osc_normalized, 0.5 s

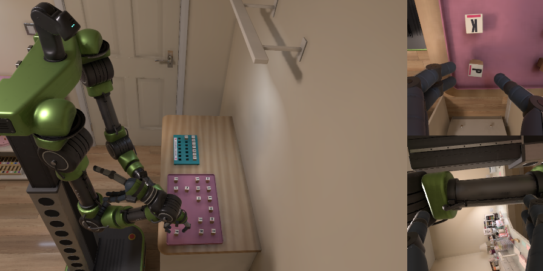R 176 -252 581, -95 29 -11, 10 -3 -99, 126, tips 0 -75 146, 12 74 147, -12 74 147. L 437 -143 63, -2 0 -100, 99 -12 -2, 53, tips 0 36 145, 12 -35 147, -12 -34 147. Base. Camera 389 -869 1410, 12 71 -69, 99 -7 10

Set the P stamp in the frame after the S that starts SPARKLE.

[0.000, 0.000, 0.000, 0.000, 0.000, 0.000, -1.00, 0.000, 0.000, 0.000, 0.000, 0.000, 0.000, 0.000, 0.000, 0.000, 0.000, 0.008, -0.149, 0.000, 0.000, 0.000, 0.74, 0.000, -0.125, 0.001, 0.000, 0.127, 0.001, 0.000, 0.127, 0.001, 0.000, 0.000, 0.000]
